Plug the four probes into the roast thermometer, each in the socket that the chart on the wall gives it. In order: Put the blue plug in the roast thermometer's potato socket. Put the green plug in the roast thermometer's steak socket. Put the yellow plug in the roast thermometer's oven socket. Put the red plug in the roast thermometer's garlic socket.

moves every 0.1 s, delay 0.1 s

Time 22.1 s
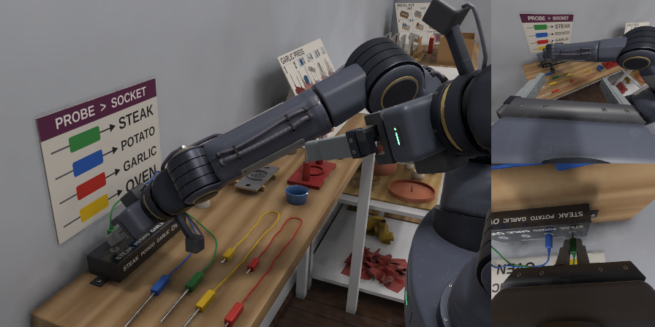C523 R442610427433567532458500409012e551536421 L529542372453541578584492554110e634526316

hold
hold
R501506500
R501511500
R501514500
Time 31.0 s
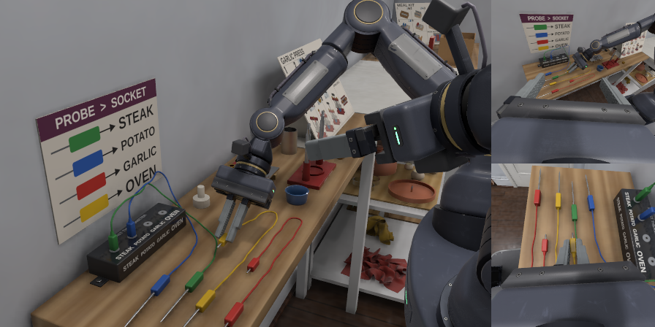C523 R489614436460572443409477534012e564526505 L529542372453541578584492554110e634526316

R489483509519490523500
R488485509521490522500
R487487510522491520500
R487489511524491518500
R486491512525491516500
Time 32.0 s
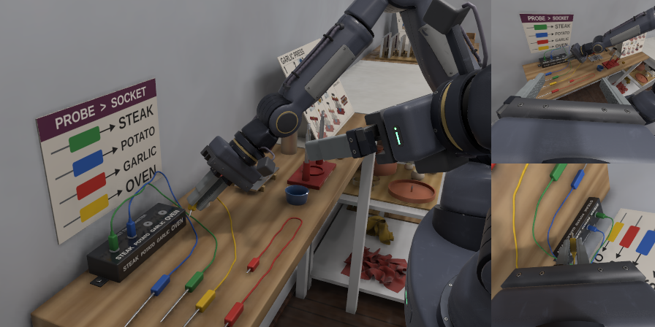C523 R474604447431571485439432459012e567505470 L529542372453542578583492554110e634526316

R485498514530492503500
R486500514530492501500
R487501514530492499500
R487502515530492496500
R487504514529492494500e490518470
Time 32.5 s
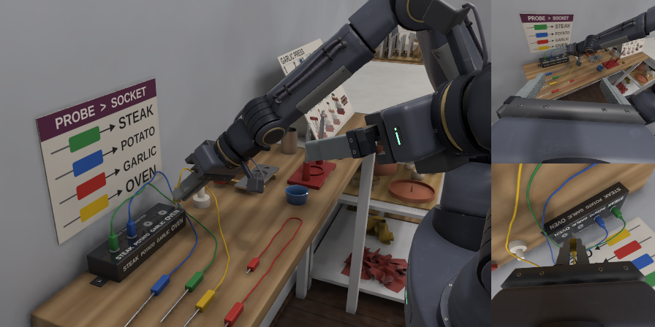C523 R466603455430570515452470418012e564510438 L529542372453541578583492554110e634526316

R486507514525493493500e487518482
R486508513520495494500e485518491
R487509511511497496500
R490509508
R495506505
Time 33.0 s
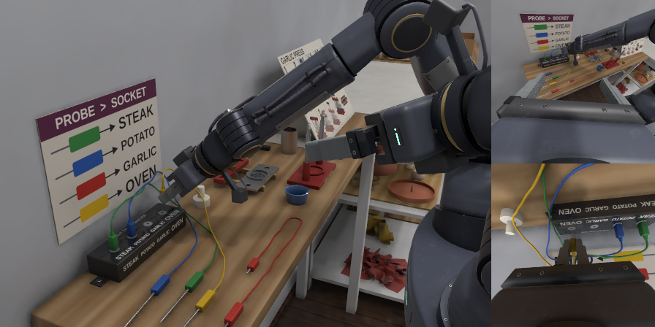C523 R458608460435570530458500409012e557518434 L529542372453541578583492554110e634526316

hold
R501499500500500501500
hold
hold
R501501501
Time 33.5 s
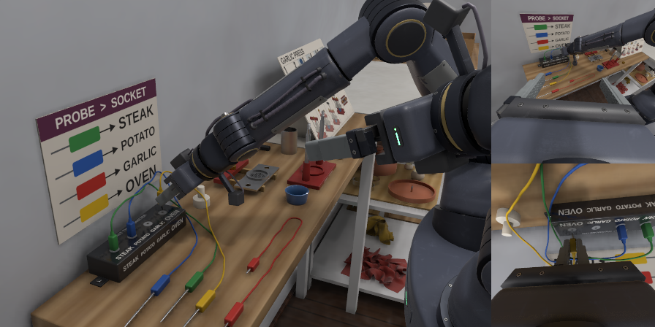C523 R458608460434569530458500409012e557519434 L529542372453541578584492554110e634526316

R501502501
R501503501
R501503500
R501504500
R501505501
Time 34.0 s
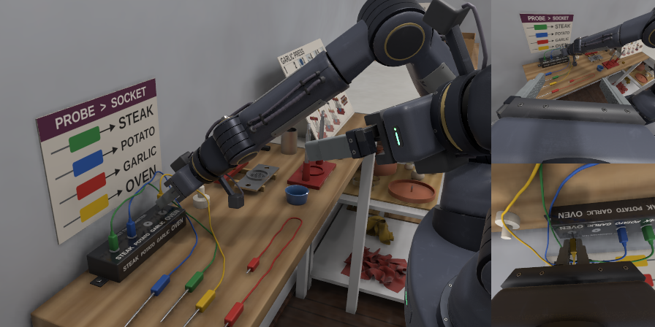C523 R458610460434569530458500409012e556520433 L529542372453541578584492554110e634526316

hold
R501503500
hold
hold
R501506500
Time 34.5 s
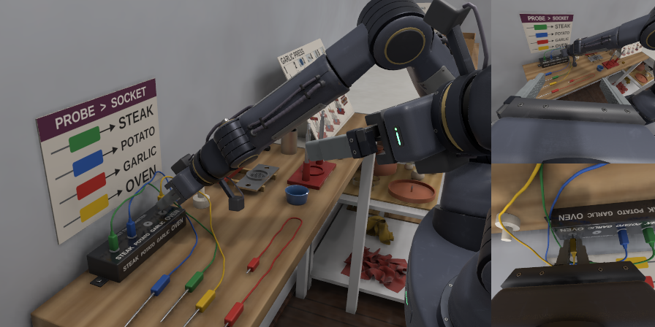C523 R458611461434569531458500409012e556521432 L529542372453541578584492554110e634526316

R501512500
R501514500
R501516500
hold
hold
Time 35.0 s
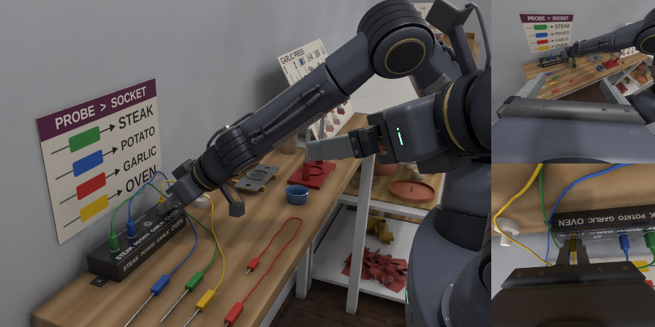C523 R458613461433568531458500409012e555524428 L530542372453541578584492554110e634526316

R501508501
R501504501
R501501501
R501499500
hold
hold
